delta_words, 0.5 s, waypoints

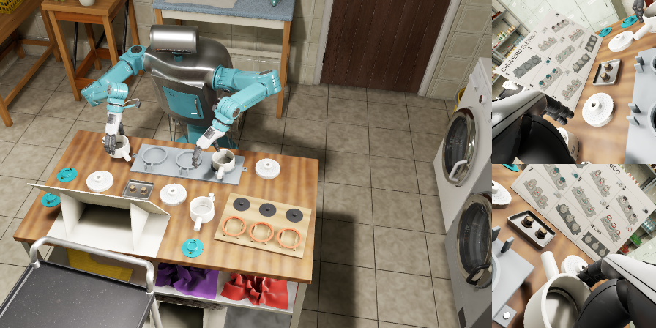R -510 1335 1407, 0 100 -1, -26 -1 -97, 86, tips 15 -3 125, 21 100 125, 4 98 125. L -126 1265 1266, 0 100 0, 74 0 67, 96, tips 16 12 123, 21 -106 124, 4 -106 125. Base. Camera 1418, 2 72 70, 100 -2 0

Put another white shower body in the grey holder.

R right 59 up 5 near 2 cw 21 close 14t502528502i499482503m500492501 L right 0t500500500i500500500m500500500
